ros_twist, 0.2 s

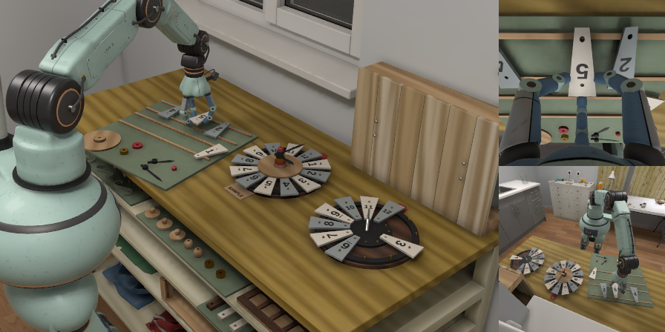R 558 321 46, 0 0 -100, -29 -96 0, 39, tips 0 -27 146, 24 14 146, -23 13 146. Base. Camera -423 -1251 974, 52 69 -51, 80 -60 0

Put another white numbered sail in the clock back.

twist: {linear: {x: -0.003, y: -0.037, z: 0.198}, angular: {x: 0.00, y: 0.00, z: 0.00}}
gripper: {position: 0.024}
thumb: {thumb_x: 0.000, thumb_y: 0.000, thumb_z: 0.000}
index: {index_x: 0.000, index_y: 0.000, index_z: 0.000}
middle: {middle_x: 0.000, middle_y: 0.000, middle_z: 0.000}
cmd_vel: {linear: {x: 0.000, y: 0.000}, angular: {z: 0.00}}
